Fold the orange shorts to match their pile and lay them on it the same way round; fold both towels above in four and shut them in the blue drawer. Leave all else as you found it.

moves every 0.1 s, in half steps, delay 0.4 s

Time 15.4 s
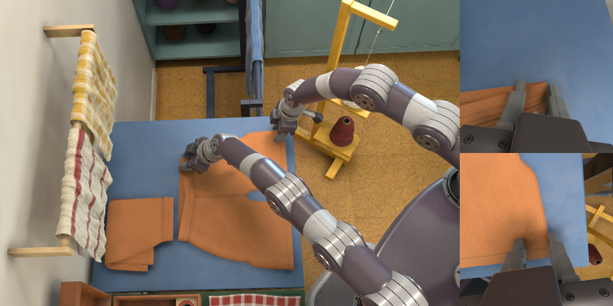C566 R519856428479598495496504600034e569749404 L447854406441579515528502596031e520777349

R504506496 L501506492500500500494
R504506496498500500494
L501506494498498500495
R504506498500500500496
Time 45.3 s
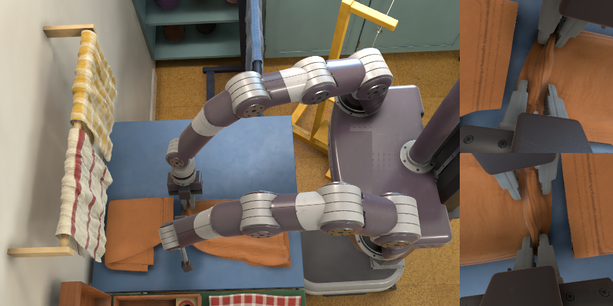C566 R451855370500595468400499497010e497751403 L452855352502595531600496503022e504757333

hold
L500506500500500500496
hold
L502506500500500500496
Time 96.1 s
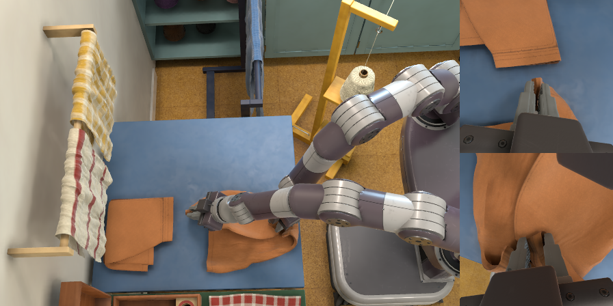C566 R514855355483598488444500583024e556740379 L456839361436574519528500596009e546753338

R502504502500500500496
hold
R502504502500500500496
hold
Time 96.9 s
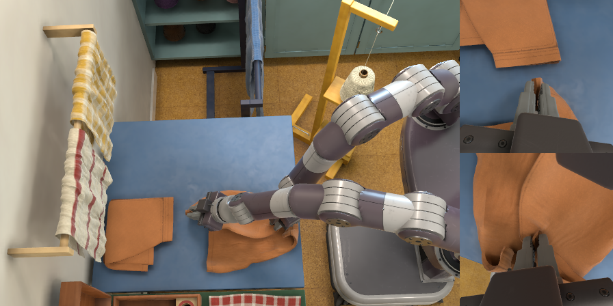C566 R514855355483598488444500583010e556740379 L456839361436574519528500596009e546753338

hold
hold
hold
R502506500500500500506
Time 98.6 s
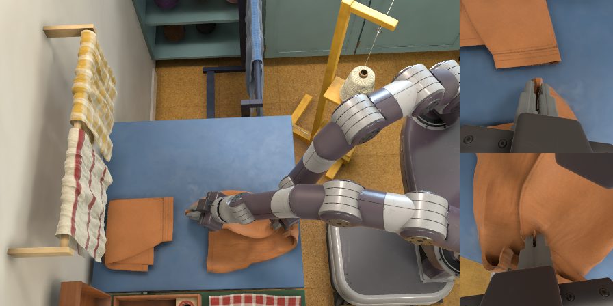C566 R515855355483598488444500583003e556740379 L456839361435574519528500596009e547753337

R504496502500498500500 L504496500
R508484503500496500500 L504492502500498500500
R510476503500496500500 L505488506500496500500
R512472505500494500500 L505484508500496500500
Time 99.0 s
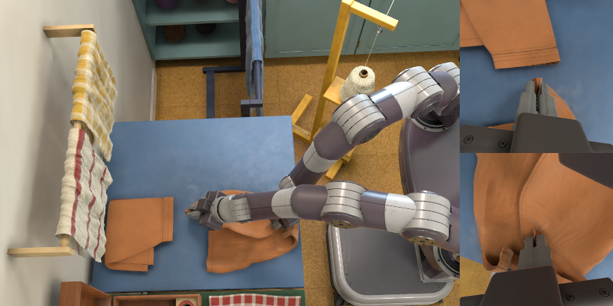C566 R515855355483598488444501583003e556740379 L456839361435574519528500596008e548755337

R513470507504492504500 L507480511502496500500e499482510
R515470509507490505500e504484498 L509480509500494498500e513498507
R519470510509488507500 L509474507498492498500
R523470512509486509500 L509472507498492498500
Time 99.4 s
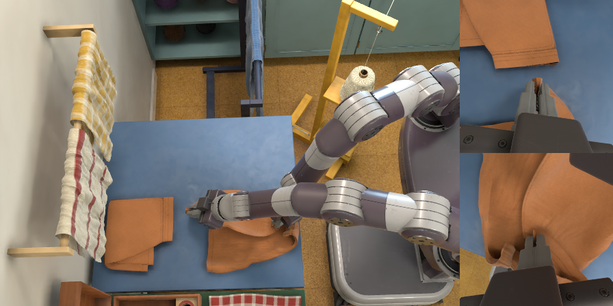C566 R516852355483598487442501582003e557737380 L457838362435574518526500597008e548753338

R523468514509488509500 L509464511500492500500
R526470516509488509500 L513468513500492498500
R528470518511486511500 L511462515498492498500
R530470519511486515500 L514460517500490498500
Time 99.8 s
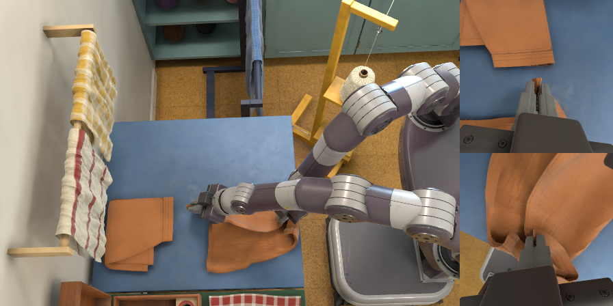C566 R519846357479597490436494577003e561731380 L458833363435575514522500598008e550751339

R532472523511488515500 L514454519500488500500
R532472525511488515500 L516450521500488500500
R528478526511486515500 L514454519500488498500
R526482522511486515500 L511460515500488498500
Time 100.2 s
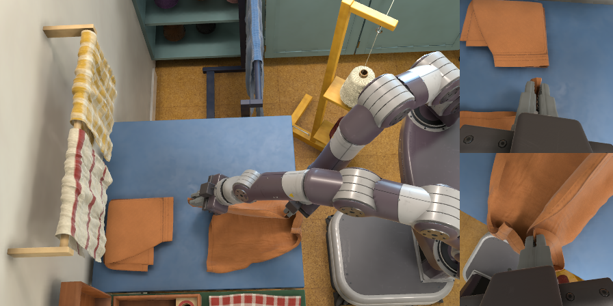C566 R524839361472596495430484569003e568724382 L460826366435575510516500599008e554747341

R524486518511490513500 L511466513500490500500
R521490514509492511500 L511472511500492500500
R517492513509494509500 L509476509500494500500
R515492513509494509500 L509480507500494500500
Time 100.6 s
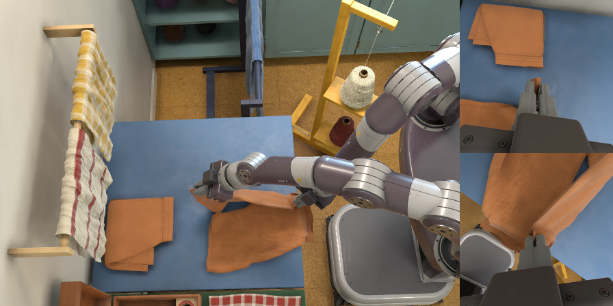C566 R530834366461592498427470561003e581722387 L463816370435576504507500600008e558743344

R513494511509494509500 L507484505500494500500
R511496509507494509500 L507486505500494500500
R506496503505496506500 L504490504500496500500
hold
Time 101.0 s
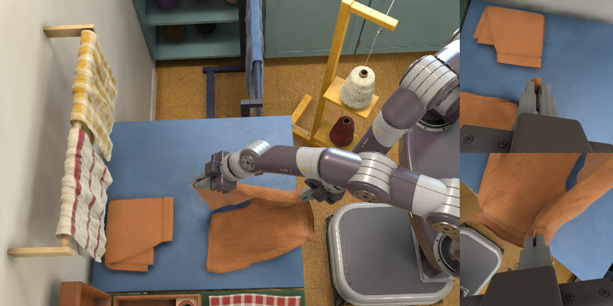C566 R534831369453588502426460554003e589722391 L465811372435576500501500600008e560740347

hold
R502500500
hold
hold
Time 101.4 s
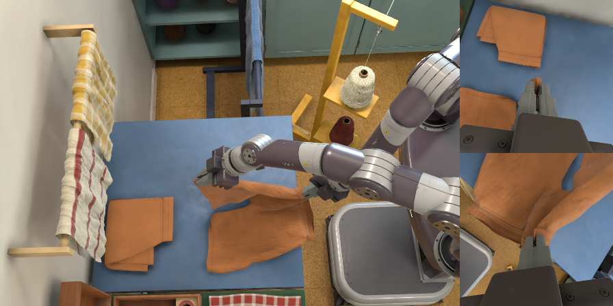C566 R535830370448585503427453550003e593723393 L466809373435576498497500600008e561739348

L503502506
R504500500502498502500 L501510512
R504500500502496502500 L501512510
R504500500 L502512504
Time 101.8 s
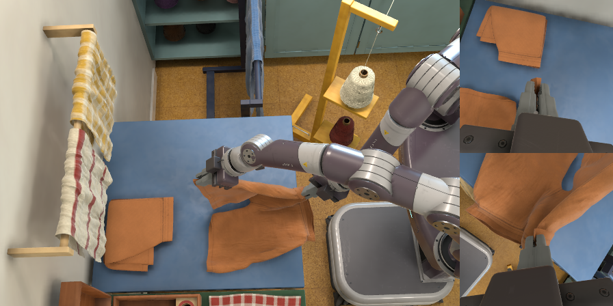C566 R535831370448585504427453550003e593723392 L465809373436576498497500600008e561739348

R506502495500496502500 L503512490504498502500
R505502491502494504500e499502494 L504514476506498501500
R507502485502492502500e497504488 L506514459506498499500
R506504481502492502500e495504486 L505516449506498499500
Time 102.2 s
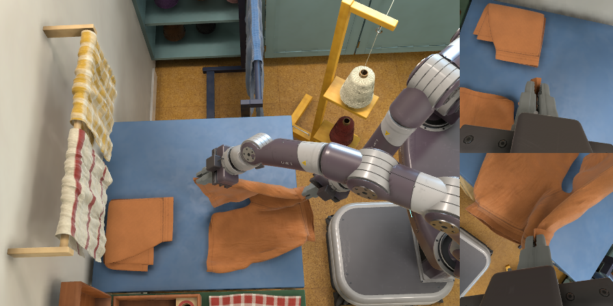C566 R535831370447585503427452548003e594724393 L465811375436576498497500600008e561741349

R506508479502492504500 L505516445508498501500
R506510477500492504500 L505518443508498501500
R508512475500490504500 L507520441506498499500
R508514473502490504500 L507522441506498499500
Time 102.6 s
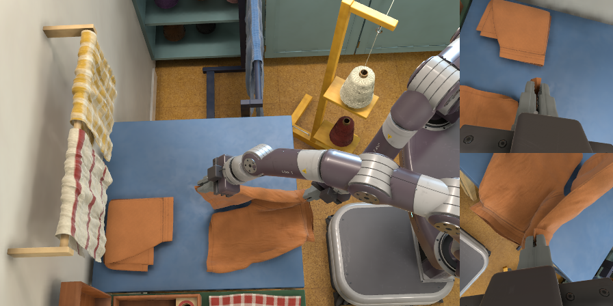C566 R536832368446584502425451545003e594724391 L466814369435576500496496600008e561740346

R508516473503488506500 L507528439508496501500
R508518473503486506500 L505532441508494501500
R508520473503486506500 L505536443508494501500
R508522473503486506500e499526484 L505540447510496501500
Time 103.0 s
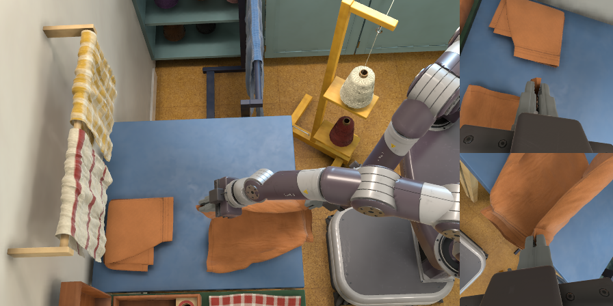C566 R537834363443582499424448539003e594727389 L467819356435576503494491599008e561739339

R508526475503484508500e496526482 L505546449510496501500
R508528479503484508500e494528480 L504548453508498501500
R508528481501486506500e494528482 L504552459508498501500
R507524483501486506500e494522482 L505548465508498501500
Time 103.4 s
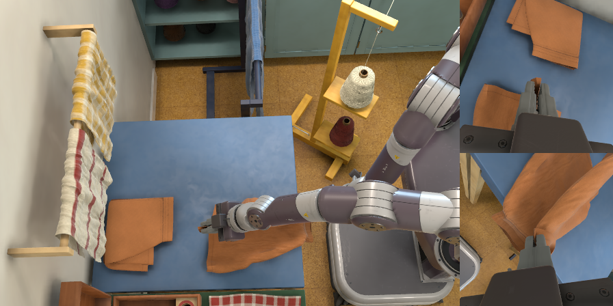C566 R538839357440580496423444531003e595732386 L468827344434575506491484598008e560741332

R507524487501488506500e492522483 L506544473506498501500
R505520490500492504500e492520483 L504538480504498502500
R505518493500494502500e495518488 L504536482504498502500e495520492
R505516493500494502500e493516489 L505532484e485522489
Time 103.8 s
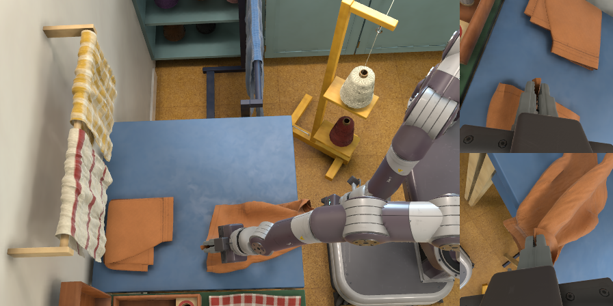C566 R539845352437577490423440522003e594738382 L468838334434574510489478597008e556745326

R503514494500494504500e495508490 L501528488502498502500e491526491
R504512496502494504500 L501524494
L504512498502498500497
hold
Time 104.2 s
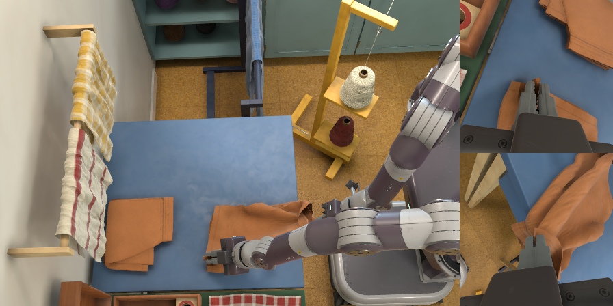C566 R540850349435575487424438517003e593742378 L469847330433574512488474596008e553752322

L502500502500500500500
hold
hold
hold
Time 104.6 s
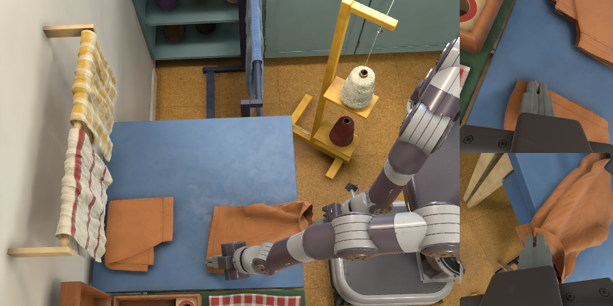C566 R540852348434574485424436514003e592744376 L469851328433573512487472595003e552756321

hold
hold
hold
R500498502
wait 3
R504500502500498498527 L502496502500500500527
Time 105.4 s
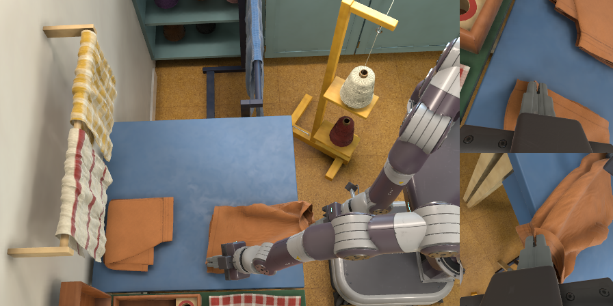C566 R540852348435574486424436514003e592744376 L469851328433573512487472595003e552756321

R506502501500498496500
R508502501498500496500 L502494502
R512502501497500494500 L504492500
R522504502497500488500 L508486499
R530504503496500482500 L514482499
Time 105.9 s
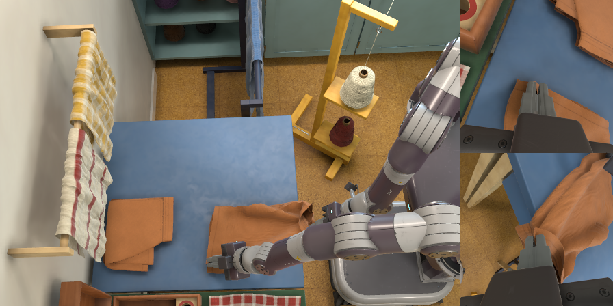C566 R540852349435575485424437514009e592744376 L469851328433573512487472595018e552756321

R532502503496500478500 L520476498
R529502507496500478500 L522470498
R519498508496498482500 L524468496
R511492511497498488500 L524466494
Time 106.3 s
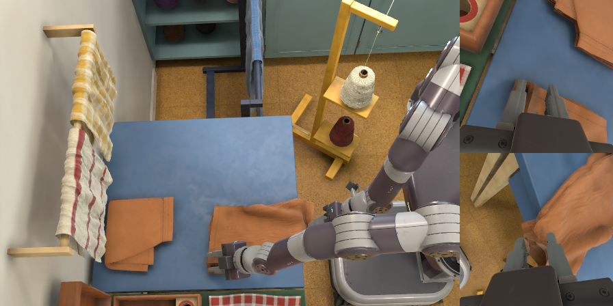C566 R543853349439578484421441515030e592743377 L470850328433573512487472595030e553754320

R507484513497498492500 L523464490
R505476514495496494500e502476524 L525460488
R505468516495496494500 L527458486
R506462518497498494500 L527454484
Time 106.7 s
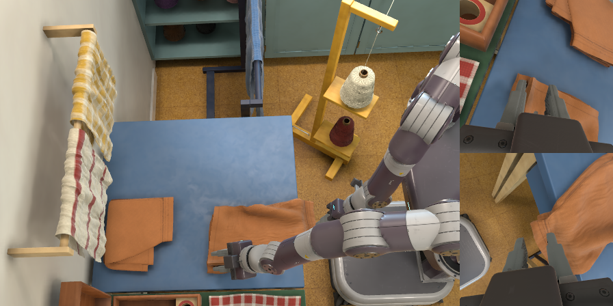C566 R548854350451585481413454516030e592740381 L474844327433573512487472595030e556748320

R506456518497498494500 L528452481
R503454516497496494500 L528450479
R503470512 L519468488
R503488506500500498500
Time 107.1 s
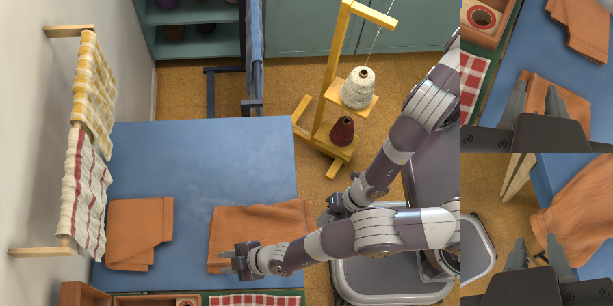C566 R549849353456587478410459515030e593735386 L479836324433573512487472595030e560739318

hold
R500500500
L502498500
B499500500
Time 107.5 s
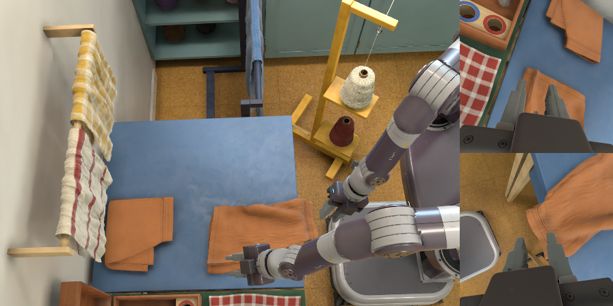C566 R550841356460588476408462513030e596728392 L485827321433573512487472595030e565730316

B491500500
B476500501
B461500501
B452500501
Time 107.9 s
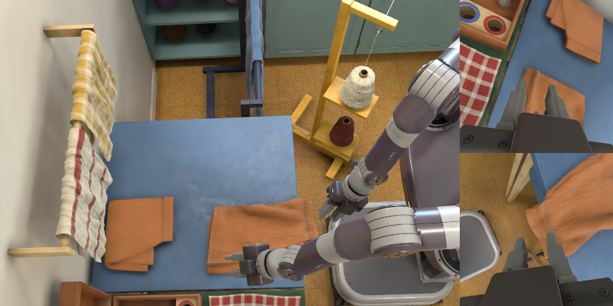C566 R550841356461589476408463513030e595728392 L484827321433573512487472595030e564730316

B450500501
B456499501
B469499501
B486500500
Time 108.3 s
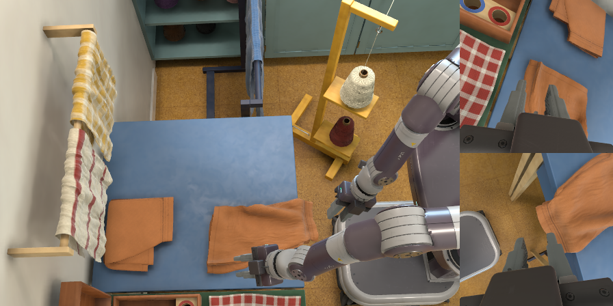C566 R558841356461589476408463513030e605728392 L493828320434574512487473595030e574729316

hold
hold
hold
hold
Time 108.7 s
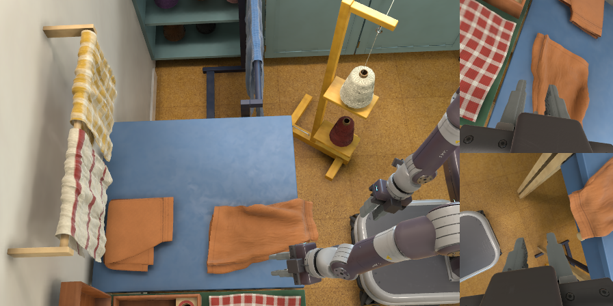C566 R579840357460588476408462513030e623728393 L514826321433573512487472595030e592730317

hold
hold
hold
hold
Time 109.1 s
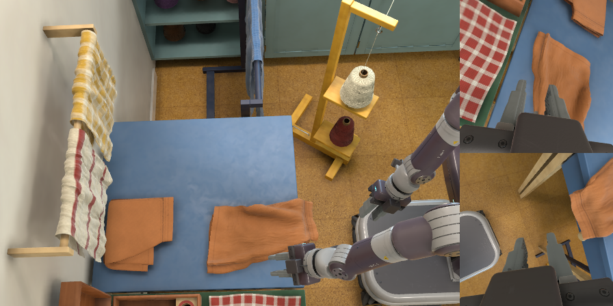C566 R577841357461589476408463513030e623728393 L512828321433574512487472595030e593730317

hold
hold
R506502501500500498500
R513510507503498494500
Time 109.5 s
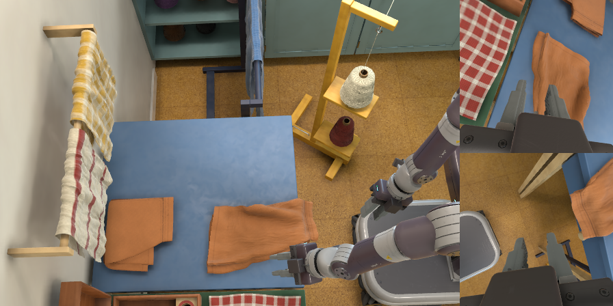C566 R578841357461589476408463513030e623728393 L513827321433573512487472595030e593730317

R523522512507496487500
R537534515508496479500
R551542513508494473500
R565546510505490465500e483526491
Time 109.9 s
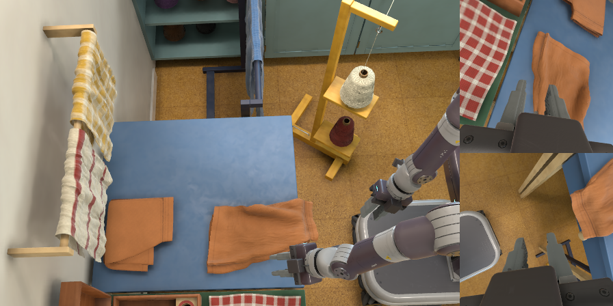C566 R579841357461589476408463513030e623728393 L513827321433573512487472595030e593730317

R578548501498486460500e479530492 Le498502500
R585544486488486457500e475534488 Le496500500
R581536467476486458500e471536487 Le496498500
R574526449465486463500
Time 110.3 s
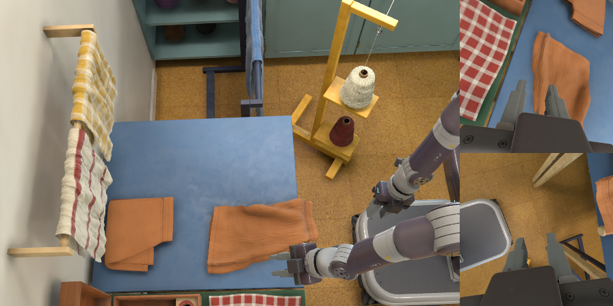C566 R586848359475595480403476508030e620730391 L513827321433573512487472595030e593730317

R554514433453490474500e469546489
R529504421443496487500e456548482
R490496417436504504500
R451492424434512524500e470560497
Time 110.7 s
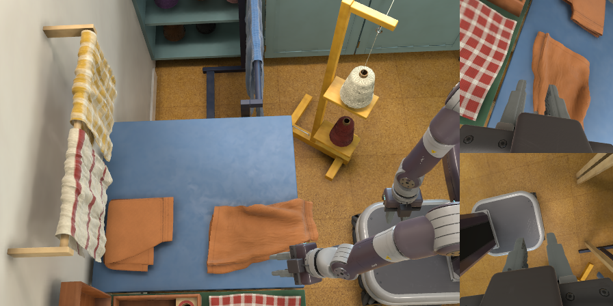C566 R603858357507596473400507498030e616738388 L513827321433573512487473595030e593730317

R419488445440522544500e465560495 Le496500500
R387492474451530563500
R370492508467536577500e480564504
R367492542486542586500
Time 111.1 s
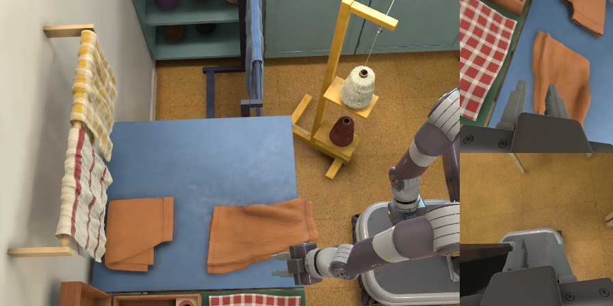C566 R609860341519578440402515489030e610748386 L513828321433573512487472595030e592730317

R372496574504548590500
R388494596520548587500e492556503 Le496500500
R410490613533548579500
R430488619543546570500
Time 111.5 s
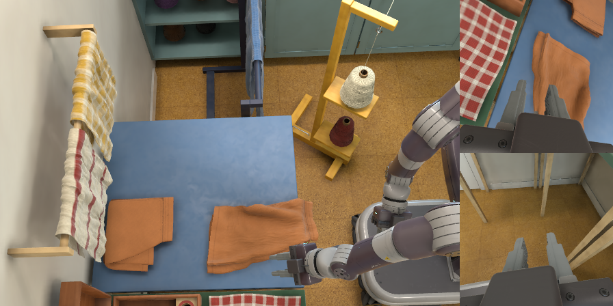C566 R588859334479550416404473508030e604761386 L513827321433573512487472595030e592729317

R452486615546542562500
R471486603545538550500
R484486586540532539500
R492488565531526527500
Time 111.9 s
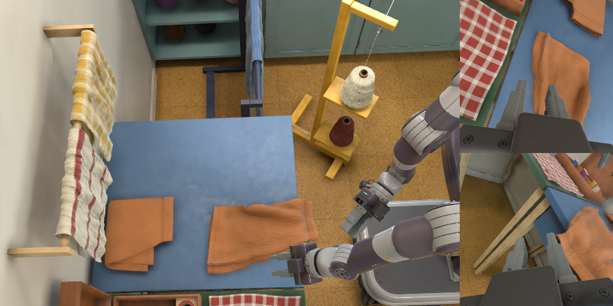C566 R564858352429529436444422527030e602773388 L513827321433573512487472595030e592729317

R498490542522518518500e491518491
R500494522511510509500
hold
hold
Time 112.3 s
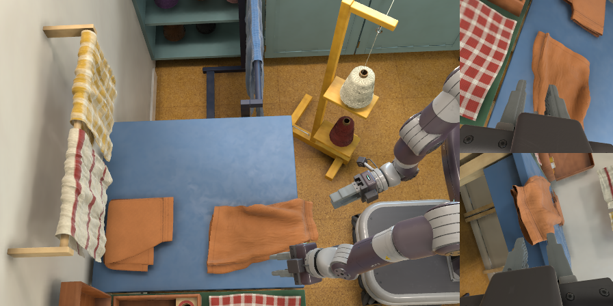C566 R556855373408513464482402508030e604780390 L513827321433573512487472595030e592729317

hold
R502498500500500500540 L506496501498502500540
R502498500500500500540 L508496503494506501540
R500498500500500502524 L510496503492508501540
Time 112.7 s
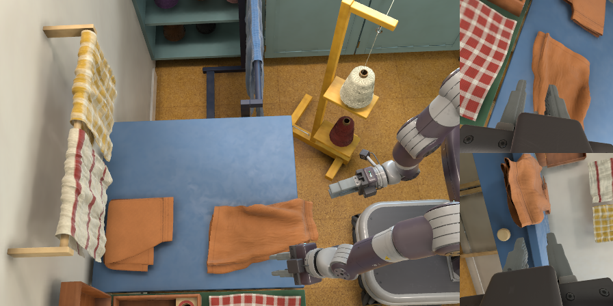C566 R555854379404509473491400500030e603782389 L513827321433573512487472595030e592729317

L510496503492508503512
L512496503492508503500
R502500500 L512494505492508501500
L512494505492508501500
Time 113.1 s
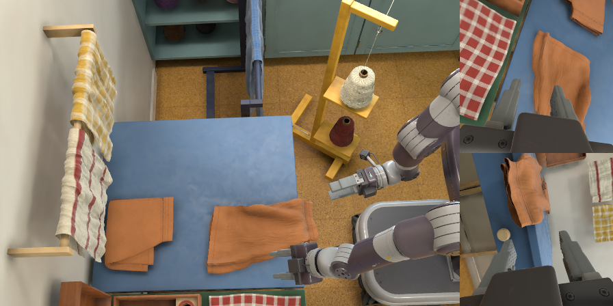C566 R555854379404509473491400500070e603782389 L513827321433574512489474596060e593729317

L512494505490510501500
R500498498 L514496505490510501500
L514496505488512501500
L516494505488514503500
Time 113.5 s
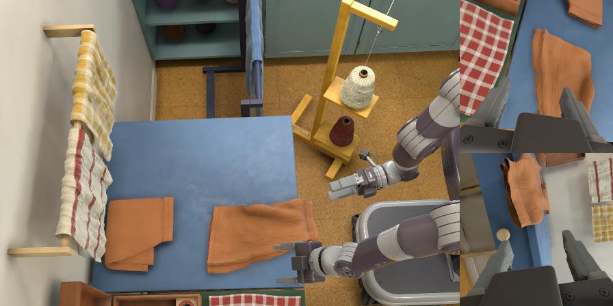C566 R555854379404508473492400500072e603782389 L516827322433574512495480598072e595728317

L517494507486514503500
R502500500 L519494506486514501500
R500500498 L521494508484516501500
L523496508482518504500
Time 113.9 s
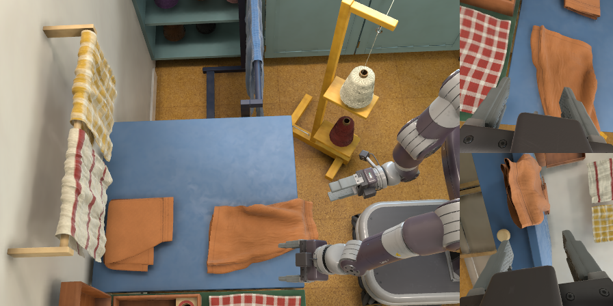C566 R555854378404508473492400500072e603782388 L518826322434574511503488599072e597727318

R502498500500500502500 L523496506482518504500
R502500500 L523496508482518502500
R500500498 L525496510480520502500
R500500498 L525496510478522504500
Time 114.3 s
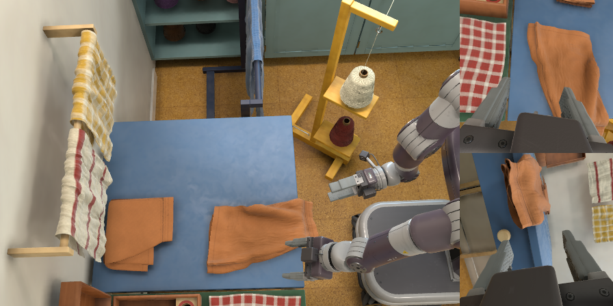C566 R555855378404508473492400500072e603783388 L522825324434574511514498599072e600726319

L527496510478522504500
R502500498 L527498510478524502500
R502500498500500502500 L527498510476524502500
R500500498 L527498512474524504500
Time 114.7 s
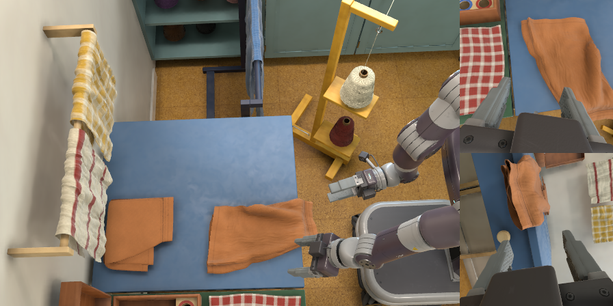C566 R555855377404507473493400500072e603783388 L527825325434574510528512595072e605725320

L527498514474526504500
R500500498 L529498511477526508500
L527498512477524512500
R500500498498500502500 L527498514478522518500
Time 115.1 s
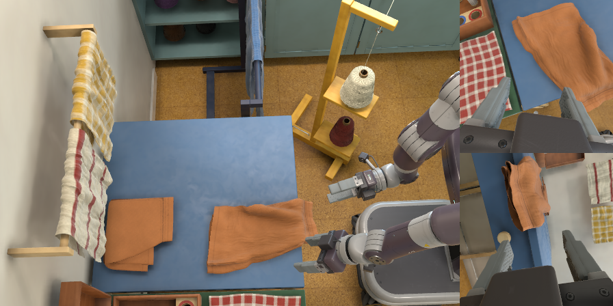C566 R554855377404507473493400499072e603784387 L532824327434574509544529585072e611725322

R502500498 L529500513480522522500e516506505
R502500496 L529504511482522524500e498506502
R500498496 L529508513482522524500e488510503
R500500498 L531512513482522524500e484518503
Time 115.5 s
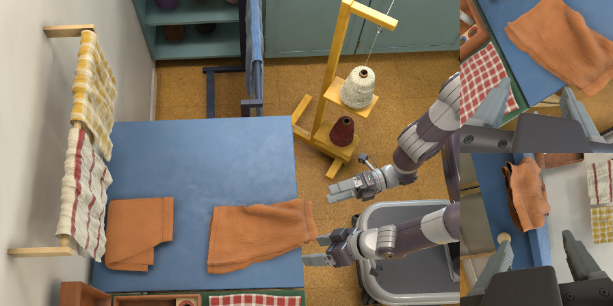C566 R554855376404506473493400499072e603784387 L538824330431572508556546569072e618726323

R500500498 L529514513482522524500e480522502
R500500498500500502500 L528516516482522522500e476530502
L528516516482520522500e472532503
R500500500 L526518516484520522500e470538501
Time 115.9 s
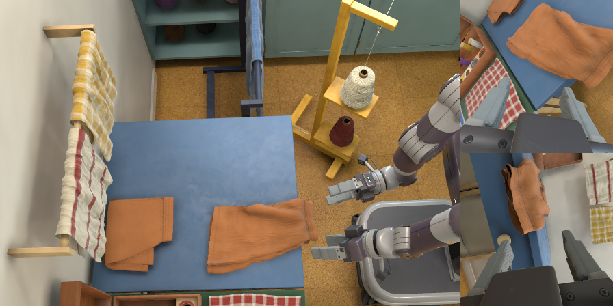C566 R554855376404505473494400500072e604785387 L544825332421561511557564551072e619728324

R500500498 L522520516484520522500e468544499
L519520514486518521500e466546499
R502498498500500502500 L517520514486516519500
L516520517486516517500e470548501
